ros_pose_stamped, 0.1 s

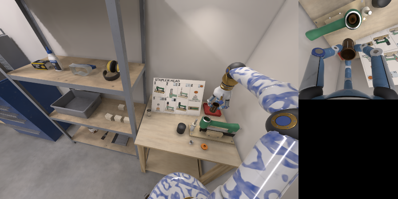R 607 -75 251, 11 -5 -99, 69 72 4, 34, tips 0 -25 146, 22 12 146, -22 12 146. Head 18 42. Camera 20 177 732, 71 23 -67, 31 -95 0
pose: {position: {x: 0.6070, y: -0.0746, z: 0.2506}, orientation: {x: 0.374, y: 0.926, z: -0.003, w: 0.058}}
gripper: {position: 0.0338}
thumb: {thumb_x: 0.0000, thumb_y: -0.0246, thumb_z: 0.1458}
index: {index_x: 0.0215, index_y: 0.0125, index_z: 0.1458}
middle: {middle_x: -0.0221, middle_y: 0.0122, middle_z: 0.1457}
head: {pan: 0.316, tilt: 0.733}

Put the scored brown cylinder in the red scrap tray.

pose: {position: {x: 0.6479, y: -0.0931, z: 0.2458}, orientation: {x: 0.311, y: 0.944, z: -0.005, w: 0.108}}
gripper: {position: 0.0188}
thumb: {thumb_x: 0.0000, thumb_y: -0.0101, thumb_z: 0.1396}
index: {index_x: 0.0022, index_y: 0.0014, index_z: 0.1358}
middle: {middle_x: -0.0032, middle_y: 0.0022, middle_z: 0.1363}
